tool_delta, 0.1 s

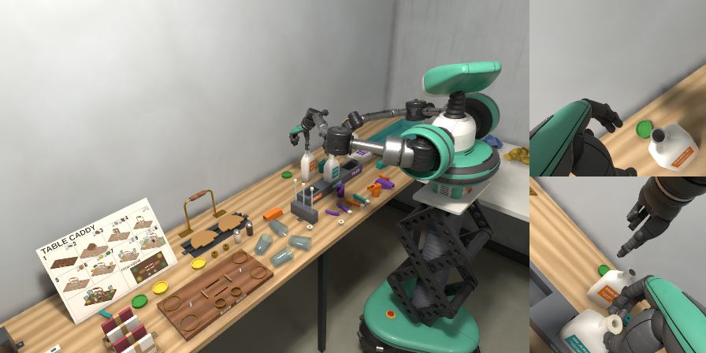R 266 902 1644, -2 100 3, -83 -3 55, 22, tips 15 26 124, 24 62 125, 6 63 125, -10 43 56, -22 42 51. L 119 874 1698, 0 100 0, 68 0 -73, 59, tips 15 -10 124, 23 -83 126, 6 -83 126, -10 -41 65, -21 -39 59. Base. Camera 1100, -4 52 85, 100 7 0

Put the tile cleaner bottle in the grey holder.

R495497480500500501503t500498500i499501500m500501500r500500500l501499501 L501500499500500500499t500500500i500500500m500501500r500500500l500500500 B500500500
